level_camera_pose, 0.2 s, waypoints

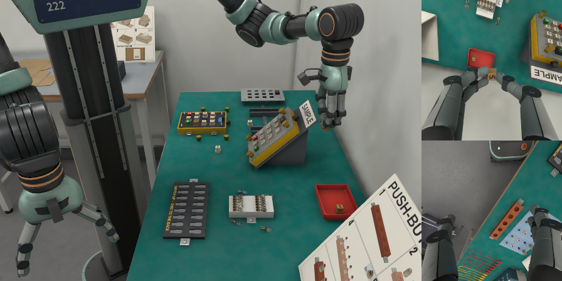R -262 475 420, 0 100 0, 86 0 52, 126, tips 0 -75 146, 12 74 147, -12 74 147. L 264 440 768, 0 100 0, -16 0 99, 10, tips 0 15 145, 12 -13 146, -12 -13 147. Base. Camera 679, -2 54 84, 100 4 0
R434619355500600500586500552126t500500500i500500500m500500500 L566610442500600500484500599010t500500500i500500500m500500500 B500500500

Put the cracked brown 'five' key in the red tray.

R435619354500600500586500552126 L566610441500600500484500599000t500496498i500502499m500502499
